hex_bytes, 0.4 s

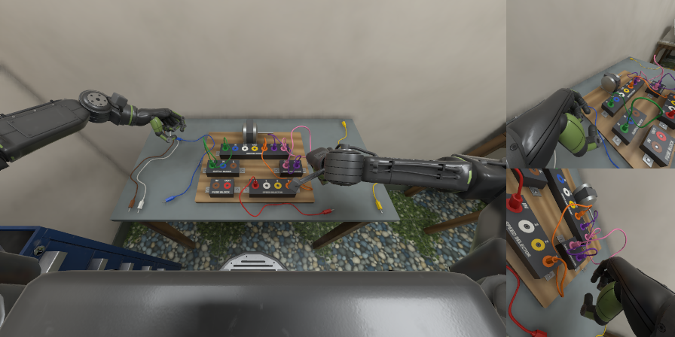R 214 478 298, 38 93 3, -25 7 97, 12, tips 17 28 107, 18 66 108, 6 44 74, -10 40 66, -22 39 59. L -252 432 425, 54 81 -24, -42 1 -91, 12, tips 17 -28 107, 17 -66 108, 6 -44 74, -10 -40 66, -22 -39 60. Base. Head 0 56. Camera 586, 0 83 56, 100 0 0

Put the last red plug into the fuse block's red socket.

87E485B2386E52F896DDD8008008008008008008008008008008008008008008008008057FE800800800DF1800800800800800800800800800800800800800800800800800800800800
